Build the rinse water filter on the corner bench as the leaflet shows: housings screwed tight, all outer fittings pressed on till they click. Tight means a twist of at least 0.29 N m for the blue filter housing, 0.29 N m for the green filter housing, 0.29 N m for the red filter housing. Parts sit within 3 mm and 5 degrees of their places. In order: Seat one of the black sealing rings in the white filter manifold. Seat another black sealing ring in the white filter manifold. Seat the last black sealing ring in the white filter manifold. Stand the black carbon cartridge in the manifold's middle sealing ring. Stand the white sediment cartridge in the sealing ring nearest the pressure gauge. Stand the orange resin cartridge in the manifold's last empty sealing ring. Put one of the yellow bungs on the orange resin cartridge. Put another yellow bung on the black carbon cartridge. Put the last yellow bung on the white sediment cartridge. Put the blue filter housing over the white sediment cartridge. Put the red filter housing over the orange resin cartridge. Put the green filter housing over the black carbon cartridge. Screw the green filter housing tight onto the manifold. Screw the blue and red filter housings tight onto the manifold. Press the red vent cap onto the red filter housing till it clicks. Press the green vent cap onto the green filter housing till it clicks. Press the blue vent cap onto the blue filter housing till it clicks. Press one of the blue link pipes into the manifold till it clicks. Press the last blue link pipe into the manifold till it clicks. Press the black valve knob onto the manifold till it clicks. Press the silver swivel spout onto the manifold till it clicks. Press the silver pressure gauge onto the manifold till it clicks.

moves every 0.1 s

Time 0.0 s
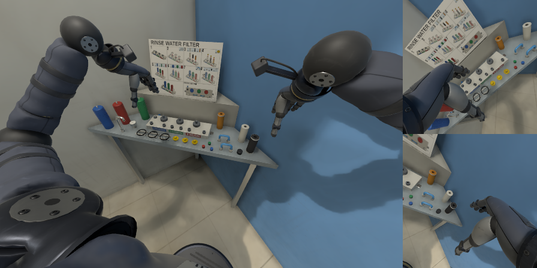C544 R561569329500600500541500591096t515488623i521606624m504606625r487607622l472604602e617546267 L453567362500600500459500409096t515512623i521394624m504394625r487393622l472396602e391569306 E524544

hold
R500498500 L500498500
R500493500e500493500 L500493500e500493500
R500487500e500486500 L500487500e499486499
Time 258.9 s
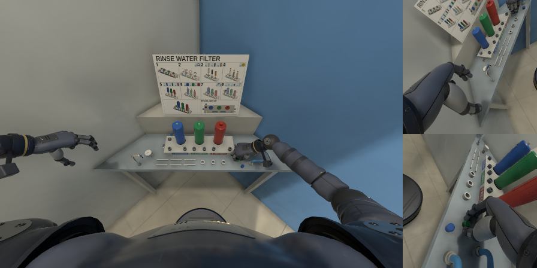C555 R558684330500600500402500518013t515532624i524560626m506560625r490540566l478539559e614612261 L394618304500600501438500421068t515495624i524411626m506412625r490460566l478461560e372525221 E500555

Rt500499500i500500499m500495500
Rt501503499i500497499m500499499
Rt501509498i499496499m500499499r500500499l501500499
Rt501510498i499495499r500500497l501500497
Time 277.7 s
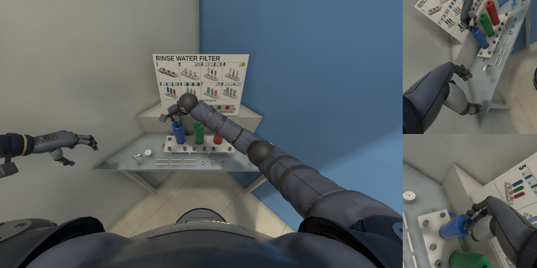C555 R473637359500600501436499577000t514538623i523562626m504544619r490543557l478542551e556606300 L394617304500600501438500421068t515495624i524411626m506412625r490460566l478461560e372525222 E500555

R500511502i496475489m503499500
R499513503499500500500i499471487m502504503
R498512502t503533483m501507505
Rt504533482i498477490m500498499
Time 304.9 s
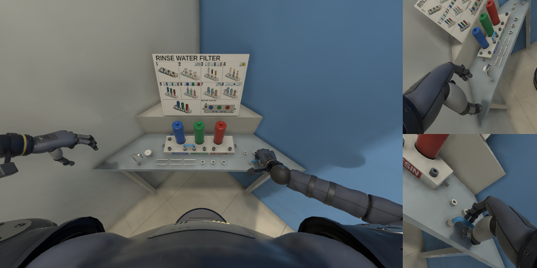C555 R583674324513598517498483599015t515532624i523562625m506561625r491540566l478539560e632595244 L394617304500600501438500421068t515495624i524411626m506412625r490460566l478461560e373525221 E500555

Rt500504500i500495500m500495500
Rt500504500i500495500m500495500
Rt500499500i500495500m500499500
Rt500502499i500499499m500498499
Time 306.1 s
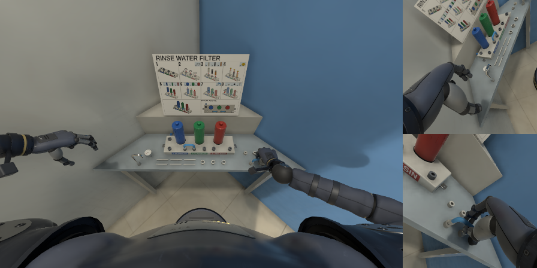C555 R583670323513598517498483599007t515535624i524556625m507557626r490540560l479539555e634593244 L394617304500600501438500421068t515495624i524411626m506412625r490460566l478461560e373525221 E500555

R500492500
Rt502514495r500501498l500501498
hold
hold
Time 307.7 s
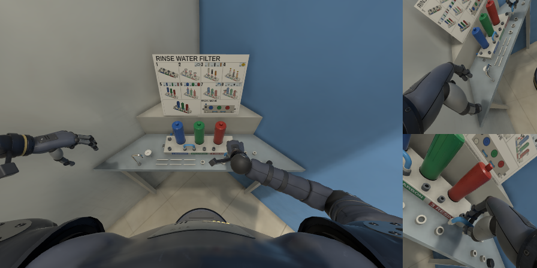C555 R543662329515598516498484599007t516535624i524556626m507556626r490543556l478542551e610616260 L394618304500600501438500421068t515495624i524411626m506412625r490460566l478461560e372525221 E500555

R454494523500499500500e457517528
R456494524e457512528
R459495524e458508526
R463497522500500500500e462504522
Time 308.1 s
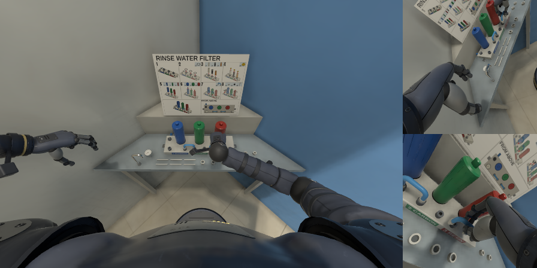C555 R522660340515598515497485599007t516535624i524556626m507556626r490543556l478542551e591622272 L394618304500600501438500421068t515495624i524411626m506412625r490460566l478461560e373525221 E500555

R475503515
R486507508
R495506503
hold
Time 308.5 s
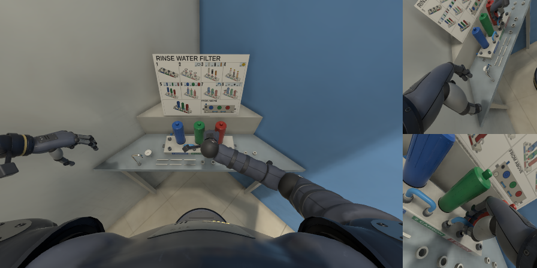C555 R516662343516598515497485599007t516535624i524556626m507556626r490543556l478542551e583623276 L394618304500600501438500421068t515495624i524411626m506412625r490460566l478461560e373525221 E500555

hold
hold
R499503499500499500500
R499506499
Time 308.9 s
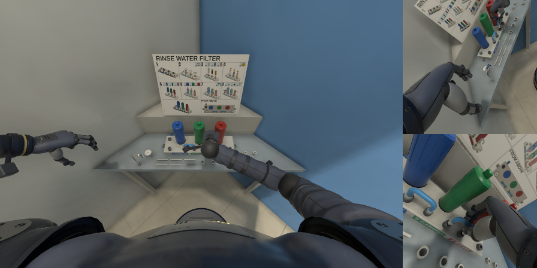C555 R516662343515598516496485599007t516535624i524556626m507556626r490543556l478542551e583623276 L394618304500600501438500421068t515495624i524411626m506412625r490460566l478461560e373525221 E500555

R500507499
R501507499
hold
Rt502514496i498493497m499492496
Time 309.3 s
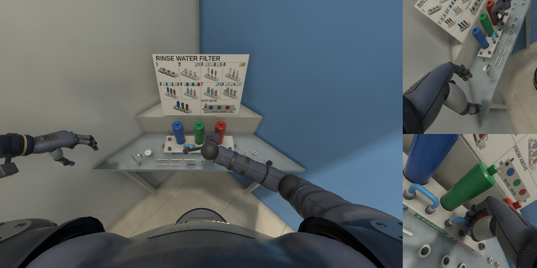C555 R516665343515598516496485599007t516535624i524556626m507556626r490543556l478542551e583623275 L394618304500600501438500421068t515495624i524411626m506412625r490460566l478461560e372525221 E500555

R500500500
hold
R500500500
R500502500t501513496i499494498m499494497
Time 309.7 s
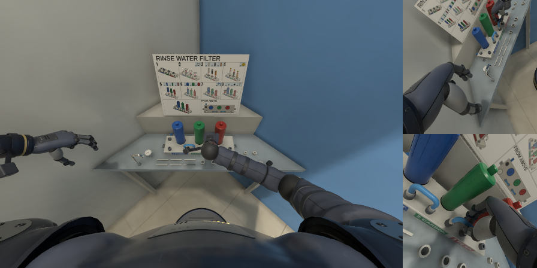C555 R516665343515598516496485599007t516535624i523556625m506556625r490543556l478542551e583623275 L394618304500600501438500421068t515495624i524411626m506412625r490460566l478461560e373525221 E500555

R500503500t501510497i499495498m500495497
R500502500t500503499i500498499m500498499
Rt500499500i500501500m500501500
Rt500498500i500502500m500502500
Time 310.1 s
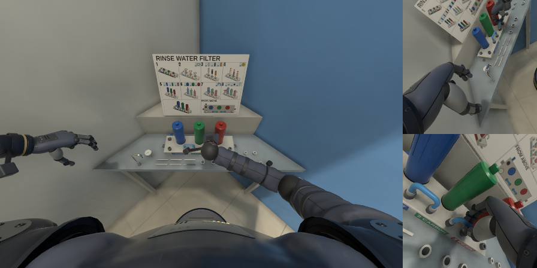C555 R516666343515598516496485599010t515533625i524557625m506557625r490543556l478542551e583623275 L394618304500600501438500421068t515495624i524411626m506412625r490460566l478461560e373525221 E500555

Rt500497500i500503500m500503500
Rt500496500i500504500m500504500
Rt500495500i500506500m500507500r500500503l501498504
Rt500498500i500505500r500499504l500499503
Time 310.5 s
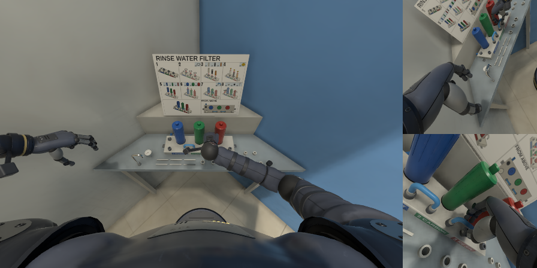C555 R516666343515598516496485599020t515528625i524563625m507563625r490542557l478541553e583623275 L394618304500600501438500421068t515495624i524411626m506412625r490460566l478461560e373525221 E500555

Rt500499500r500498507l501498506
Rr500499504l500499503
Rr500500504l500500503
R500496500500500501500r500500502l500500502
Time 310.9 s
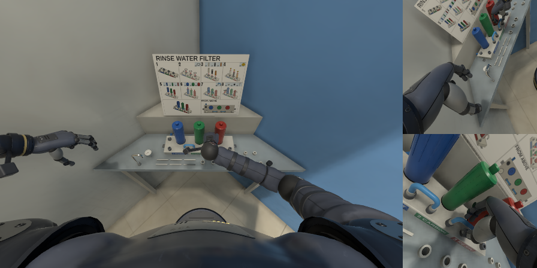C555 R516666343515598516496485599022t515528625i524565625m507565625r490541563l478540557e583623275 L394618304500600501438500421068t515495624i524411626m506412625r490460566l478461560e373525221 E500555

R499491499501501501500r500500502
R499489499501501501500r500500502
R499490499501501501500l501500501
R500494500r500499501
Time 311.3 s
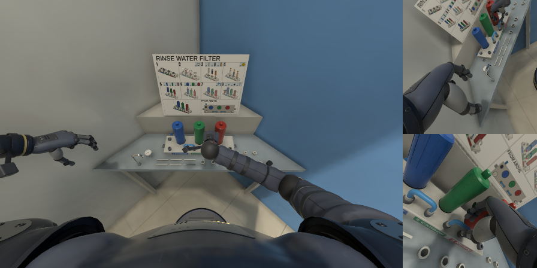C555 R515662343514598517498483599022t515528625i524565625m507565625r490541565l479539559e583623275 L394618304500600501438500421068t515495624i524411626m506412625r490460566l478461560e373525221 E500555

Rr500499501
R500500500l500500501
Rt500505500i500497500m500496500
Ri500496500m500495500
Rt500505500i500496500m500495500
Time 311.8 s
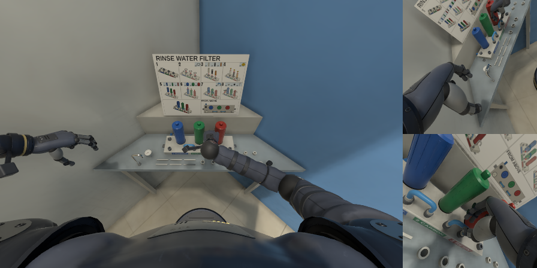C555 R515661343514598517498483599015t515532625i524562625m507562625r490540566l479539560e583623275 L394618304500600501438500421068t515495624i524411626m506412625r490460566l478461560e373525221 E500555

Rt500505500i500496500m500495500
Rt500505500i500496500m500495500
Rt500505500i500495500m500495500
Rt499505500i500495500m500494500
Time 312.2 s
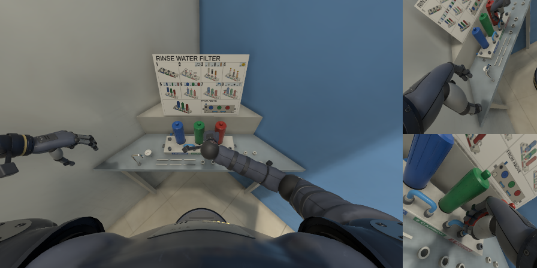C555 R515661343514598517498483599004t516538625i524557625m507556626r490540566l479539560e583623275 L394618304500600501438500421068t515495624i524411626m506412625r490460566l478461560e373525221 E500555

Rt499505500i500495500m500494500
Rt500505500i500495500
R500502500t500504499i500498500m500498499
R500505500t501508497i499497499m499496498r500500498l500500498
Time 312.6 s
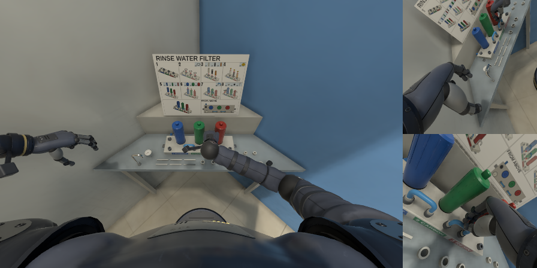C555 R515662343514598517498483599000t515542625i524552626m507552626r490540566l479539560e583623275 L394618304500600501438500421068t515495624i524411626m506412625r490460566l478461560e373525221 E500555

R500508500t501512496i498495498m499494497r500500497l501500497
R500510499t500505499i499498499m500497499r500500497
R501513499t501506498m500497499r500500497l501500498
R501516499t501507498i500498499m500496499r500500497l500500498
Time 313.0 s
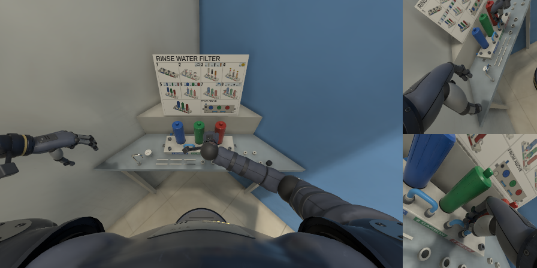C555 R515663344513597518498482598000t515543624i523552625m506551625r490540563l479539557e582624275 L394618304500600501438501421068t515495624i524411626m506412625r490460566l478461560e372525222 E500555

R501517499l500500498
Rr500501498l500501498
hold
hold
R501510499r500501500e502499501
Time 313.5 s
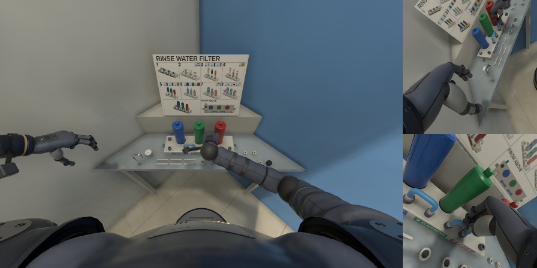C555 R515664344514597519498482598000t515543624i524552625m506551625r490541560l479541554e582624275 L394618304500600501438501421068t515495624i524411626m506412625r490460566l478461560e372526222 E500555

R501504499
R501499499i499497499
R501494499l500500501
R500494499t500501499i500501500m500501499r500500501
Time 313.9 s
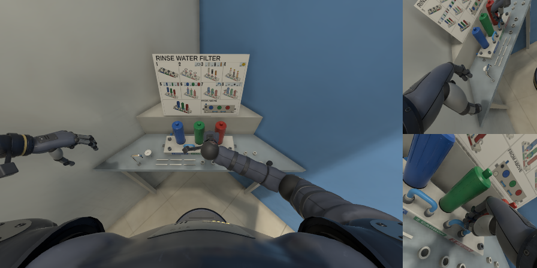C555 R515662343514598517498483599000t515543624i524552625m507551626r490541560l479541555e583623275 L394618304500600500438500421068t515495624i524411626m506412625r490460566l478461560e373525221 E500555

R501496500t500491500i500509501m500509500r500499503l500500502
R501499500t500485500i501514501m500515500r500498504l500500503
Rt500485500i500513500m500513500l500500502
Rr500500502l500500502
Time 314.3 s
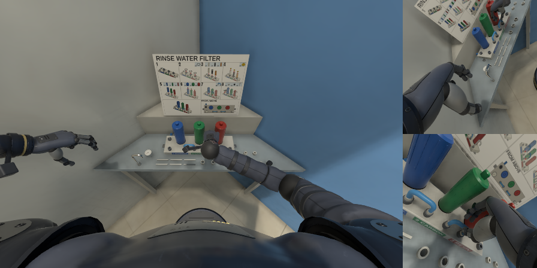C555 R516661343514598517498483599021t515529624i524565626m507565625r490539564l478541557e583623275 L394618304500600501438500421068t515495624i524411626m506412625r490460566l478461560e373525221 E500555

Rr500500502
L501500500
R500501499r500501501l501499502
R500505500
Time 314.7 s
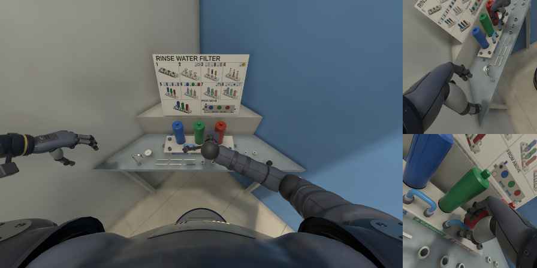C555 R516662343514598517498483599025t515527624i524567625m507566625r490540566l479540559e583623275 L394618304500600501439500421068t515495624i524411626m506412625r490460566l478461560e373525221 E500555

R501511501l500499501 L500500500
R501513501
R501512500
R500507500
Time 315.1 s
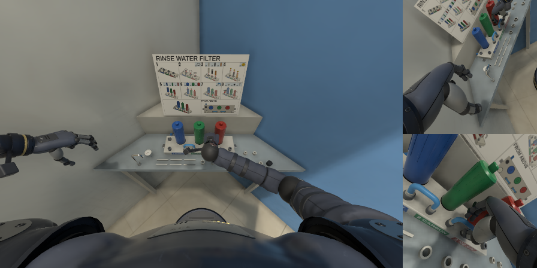C555 R516667343514598517498483599025t515527624i524567625m507566625r491541566l478539560e583624274 L394618304500600501438500421068t515495624i524411626m506412625r490460566l478461560e373525221 E500555

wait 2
Rt500503500i500496500m500496500
Rt500504500i500495500m500495500
Rt500504500i500495500m500495500
Rt500504500i500495500m500495500
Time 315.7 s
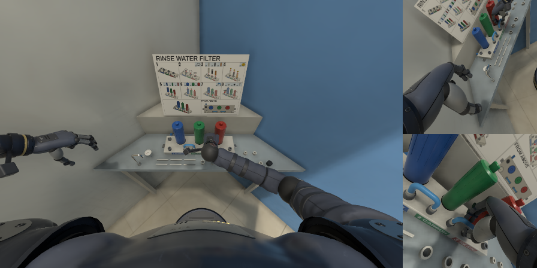C555 R516667343514598517498483599017t515530624i524563625m507562625r491541566l478539560e583624274 L394618304500600501438500421068t515495624i524411626m506412625r490460566l478461560e373525221 E500555

Ri500495500m500495500
Rt500503500i500495500m500495500
Rt499504500i500495500
Ri500494500m500500499
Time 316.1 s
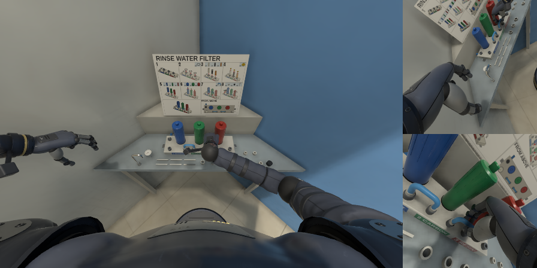C555 R516667343514598517498483599009t515534624i524558626m507558626r491541566l478539560e583624274 L394618304500600501438500421068t515495624i524411626m506412625r490460566l478461560e373525221 E500555

Rt500501500i500498499m499498499
Rt501505498i499497498m499495498r500500499l501500499 L500500499
Rt501511496i498494497m499492497r500500497l501500497
Rt501513495i498493497m500491496
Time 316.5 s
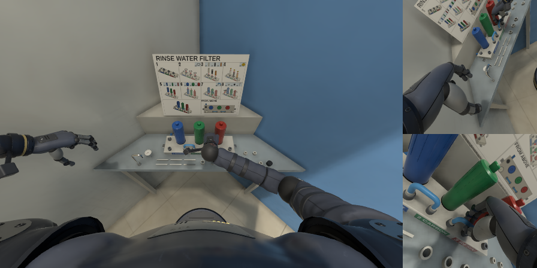C555 R516667343514598517498483599007t515535624i524556625m506557625r491541565l479539559e583624274 L394618304500600501438500421068t515495624i524411626m506412625r490460566l478461560e373525221 E500555

Rr499500497l501500497
R501497499t501512496i498493498r499500497l500500498
R500495499m499492497l500500498
R500495499r500500497l500500498
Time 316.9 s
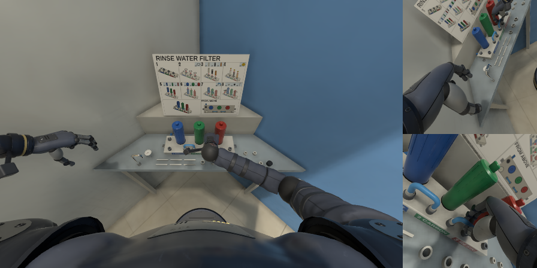C555 R516667343514598517498484599006t516535624i523556626m507557626r490540561l479539555e583624273 L394618304500600500438500421068t515495624i524411626m506412625r490460566l478461560e373525221 E500555

hold
Rr500501497l500501498 L501499499
R501496499
hold
R501498499r500501498l500501498
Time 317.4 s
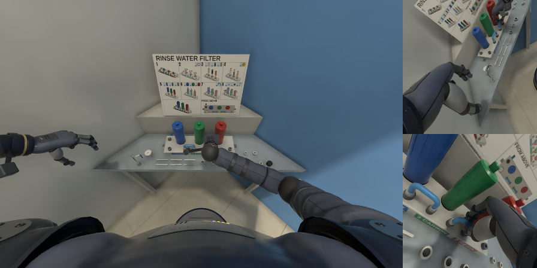C555 R516667343514598517498484599006t516535624i523556626m507557626r490541558l478540553e583624273 L394618304500600500438500421068t515495624i524411626m506412625r490460566l478461560e373525221 E500555

R501499499t500509497i499494498m499494497r500501499l500501499
R501499499t500503499i500498499m500498499r499500500l501500500
Rt500499500i500501500m500501500r500499501l500499501
Rt500498500i500502500m500502500
Rt500497500i499503500m500503500
